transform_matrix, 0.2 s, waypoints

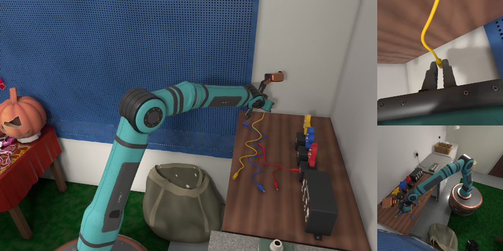R 936 459 95, 64 46 -62, -58 81 1, 12. Base. Camera 287 -709 873, 18 81 -56, 97 -23 -3
matrix: -0.506 -0.583 0.636 0.936 -0.357 0.813 0.460 0.459 -0.785 0.006 -0.619 0.095; gripper: 0.012
base: 0.000 0.000 0.000

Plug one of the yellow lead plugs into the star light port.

matrix: -0.564 -0.409 0.717 0.940 -0.257 0.912 0.319 0.426 -0.785 -0.005 -0.619 0.099; gripper: 0.000
